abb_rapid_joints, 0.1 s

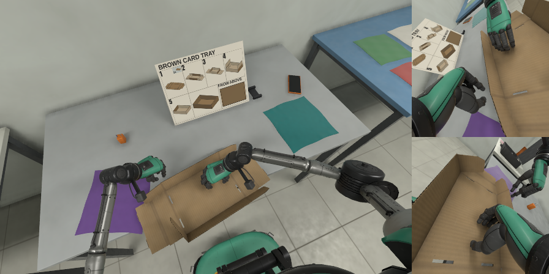R joints 48 29 -68 89 74 -56 -40, 425 15 817, 0 0 -100, 7 100 0, 46, tips 16 12 124, 21 72 125, 4 75 125, -12 78 122, -28 80 109. L joints 37 43 -34 83 79 -69 -50, 517 221 868, 0 0 -100, -42 91 0, 6, tips 12 -31 123, 19 -60 128, 6 -44 74, -10 -41 64, -21 -38 59. Torso joints 313. Base. Camera 201 111 1601, 49 -15 -86, -34 -94 -4
T_ROB_R: MoveAbsJ [48.1,29.0,-68.2,89.3,74.4,-56.2,-39.8], vmax, fine, tool0;
T_ROB_R: g_MoveTo 46.4;
T_ROB_R: Set_thumb [15.6,12.3,124.2];
T_ROB_R: Set_index [21.4,71.9,124.6];
T_ROB_R: Set_middle [4.0,75.5,124.6];
T_ROB_R: Set_ring [-12.3,78.1,121.8];
T_ROB_R: Set_little [-27.7,80.1,108.9];
T_ROB_L: MoveAbsJ [36.8,43.2,-34.3,83.4,79.3,-68.6,-50.1], vmax, fine, tool0;
T_ROB_L: g_MoveTo 6.0;
T_ROB_L: Set_thumb [12.1,-30.9,122.7];
T_ROB_L: Set_index [19.1,-60.0,127.9];
T_ROB_L: Set_middle [6.0,-43.9,74.4];
T_ROB_L: Set_ring [-9.6,-41.0,63.9];
T_ROB_L: Set_little [-21.4,-38.4,58.8];
Set_torso [312.9];
Set_base [0.0,0.0,0.0];

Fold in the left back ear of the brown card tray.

T_ROB_R: MoveAbsJ [47.8,28.9,-68.3,88.8,74.0,-55.8,-39.9], vmax, fine, tool0;
T_ROB_R: g_MoveTo 44.7;
T_ROB_R: Set_thumb [15.6,17.5,124.1];
T_ROB_R: Set_index [21.4,76.6,125.8];
T_ROB_R: Set_middle [4.3,76.5,124.6];
T_ROB_R: Set_ring [-12.3,78.3,121.8];
T_ROB_R: Set_little [-27.8,80.3,108.9];
T_ROB_L: MoveAbsJ [37.8,44.3,-33.0,81.2,81.5,-70.5,-53.3], vmax, fine, tool0;
T_ROB_L: g_MoveTo 6.3;
T_ROB_L: Set_thumb [13.1,-31.9,123.7];
T_ROB_L: Set_index [17.6,-62.5,126.6];
T_ROB_L: Set_middle [6.0,-43.9,74.6];
T_ROB_L: Set_ring [-9.6,-41.0,65.4];
T_ROB_L: Set_little [-21.4,-39.3,59.6];
